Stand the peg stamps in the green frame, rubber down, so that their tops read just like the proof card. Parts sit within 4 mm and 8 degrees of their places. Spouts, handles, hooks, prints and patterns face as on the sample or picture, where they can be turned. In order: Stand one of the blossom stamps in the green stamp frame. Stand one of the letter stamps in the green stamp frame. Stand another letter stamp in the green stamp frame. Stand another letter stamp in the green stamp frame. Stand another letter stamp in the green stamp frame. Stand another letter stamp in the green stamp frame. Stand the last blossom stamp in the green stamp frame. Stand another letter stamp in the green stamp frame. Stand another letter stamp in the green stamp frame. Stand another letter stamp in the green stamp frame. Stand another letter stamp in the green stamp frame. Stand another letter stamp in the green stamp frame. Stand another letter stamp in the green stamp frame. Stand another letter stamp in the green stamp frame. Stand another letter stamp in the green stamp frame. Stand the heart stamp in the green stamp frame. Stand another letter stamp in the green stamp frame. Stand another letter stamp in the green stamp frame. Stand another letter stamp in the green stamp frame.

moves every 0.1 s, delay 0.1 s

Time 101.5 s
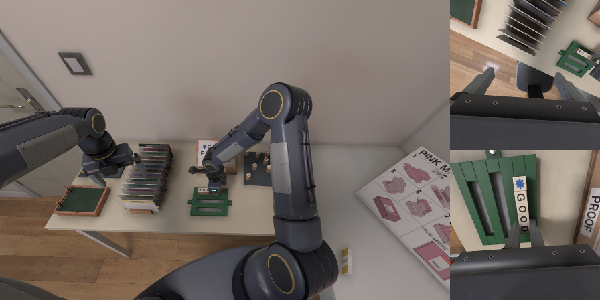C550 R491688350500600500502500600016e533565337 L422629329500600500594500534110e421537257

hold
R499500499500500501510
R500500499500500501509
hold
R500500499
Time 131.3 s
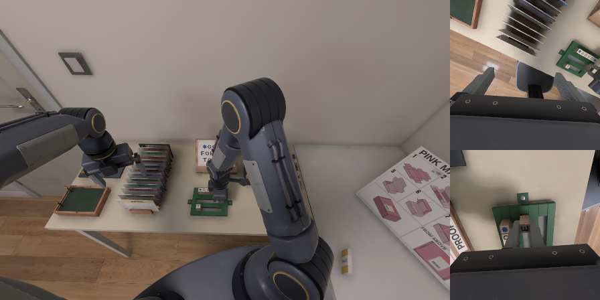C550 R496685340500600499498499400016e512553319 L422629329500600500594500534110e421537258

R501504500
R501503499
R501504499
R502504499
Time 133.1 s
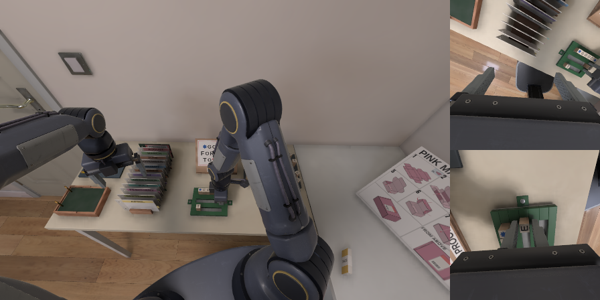C550 R496686340500600499498499400025e512554320 L422629329500600500594500534110e421537258

R503481502501498500500
R509482507501494500500e519489496
R520486516500486500500
R533492528500476500500
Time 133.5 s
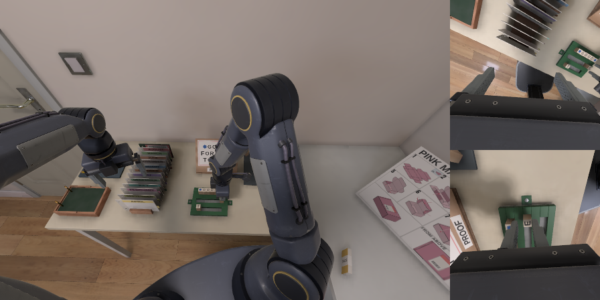C550 R500679344500600500508500400025e521549318 L422629329500600500594500534110e421537258

R543497537500468500500
R549499541500464500500
R552499543500462500500
R552500543500461499500
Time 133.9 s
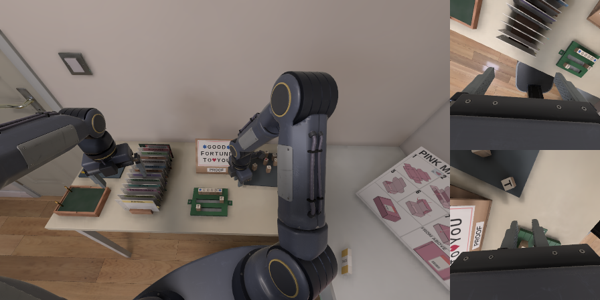C550 R520678361500600500556500417025e541553326 L421629329500600500594500534110e421537258

R551500543500462499500
R552500544500461500500
R552501544501461500500
R552502544501461500500
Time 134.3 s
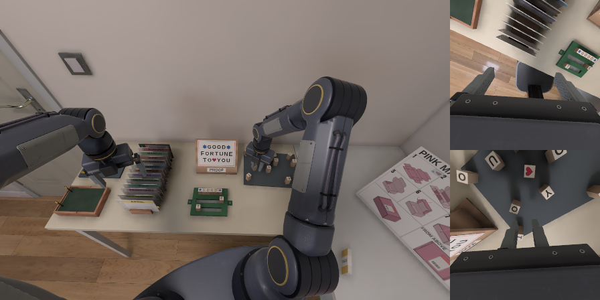C550 R542679380500600500592500460025e558561331 L421629329500600500594500534110e421537257

R548503540500464500500
R543503536500468500500
R531503526501476500500
R518502515501485500500
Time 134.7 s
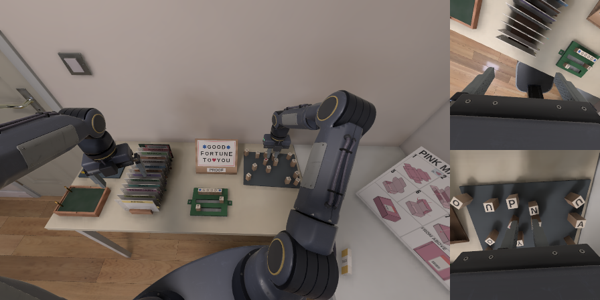C550 R560680395500600500600500505025e569572335 L421629329500600500594500534110e421537257

R507501506501493500500
hold
hold
hold
hold
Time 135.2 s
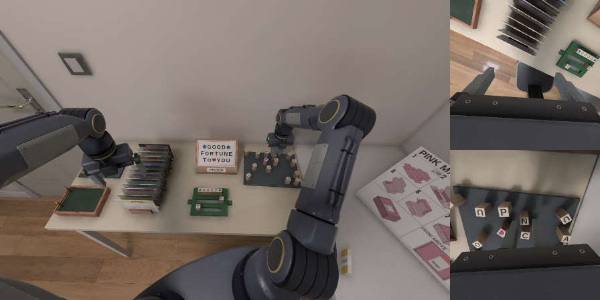C550 R562681397500600500599500511025e570573336 L421629329500600500594500534110e421537257

hold
R499498499
R498498499
hold
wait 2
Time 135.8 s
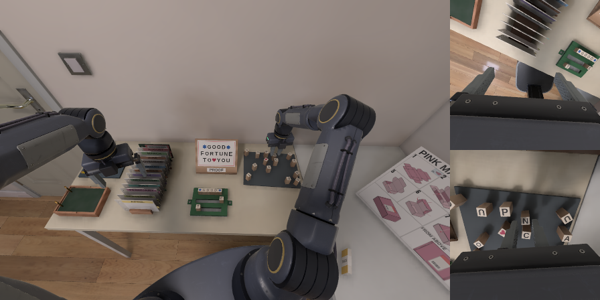C550 R561681397500600500599500511025e570573336 L421629329500600500594500534110e421537257

R500503499500501500500e502505502
R500508499500502500500e502507503
R501512499500502500500e501509505
R501512499e500509506
R500511498e500508505
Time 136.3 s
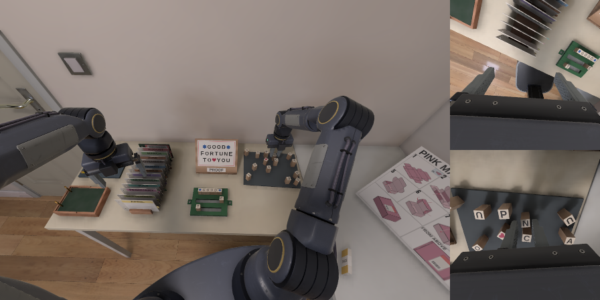C550 R561685397500600500600500509025e571576338 L421629329500600500594500534110e421537257

R500508498
R500504499
hold
hold
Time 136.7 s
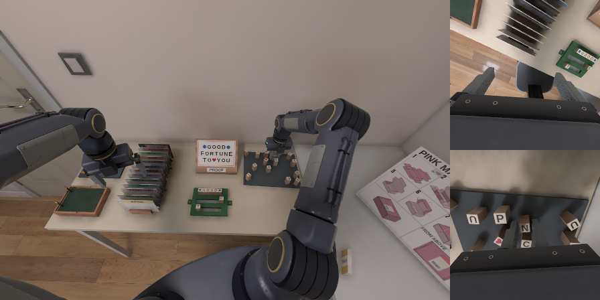C550 R561688397500600500600500509025e571577338 L421629329500600500594500534110e421537257

hold
R499499499500500500475
hold
hold
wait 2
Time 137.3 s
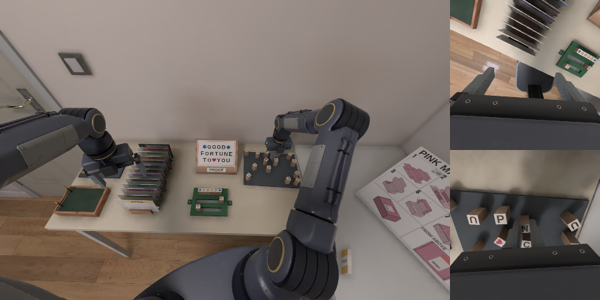C550 R561688397500600500600500509016e571578338 L421629329500600500594500534110e421537257

hold
R500495499
R500490499
R500481499
R500473499
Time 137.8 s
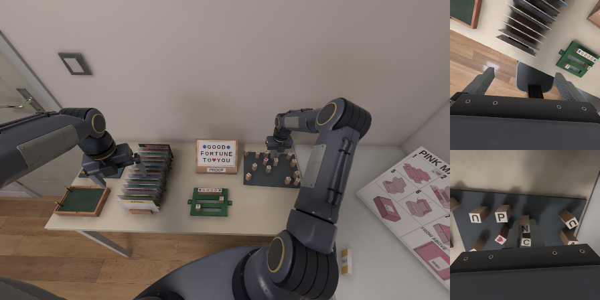C550 R561684397500600500600500509016e571575337 L421629329500600500594500534110e421537257

R495469495
R488470491500501499500
R477477482
R465487472500502500500
